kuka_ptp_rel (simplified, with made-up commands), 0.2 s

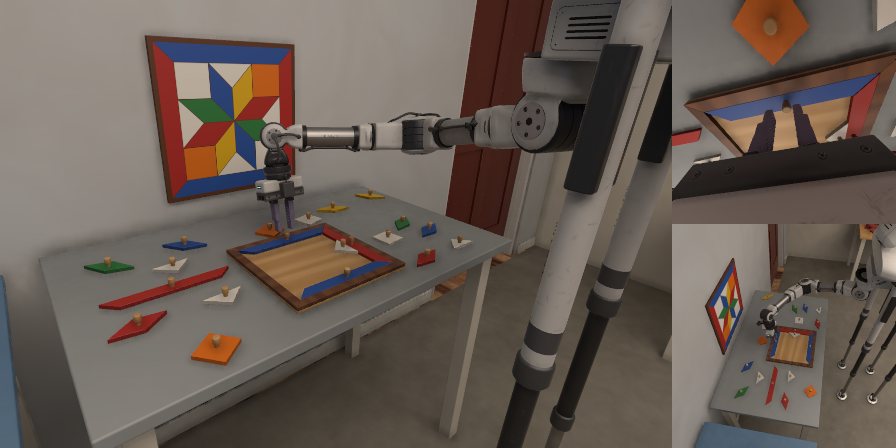R joints 18 76 -87 80 -94 96 63, 739 230 56, -20 1 -98, -1 -100 0, 26. Torso joints 646. Base. Camera -56 736 449, 70 -60 -38, -64 -77 3

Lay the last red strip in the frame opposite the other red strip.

PTP_REL {A1 -2.86, A2 0.76, A3 0.16, A4 0.12, A5 -0.94, A6 -1.07, A7 2.80}
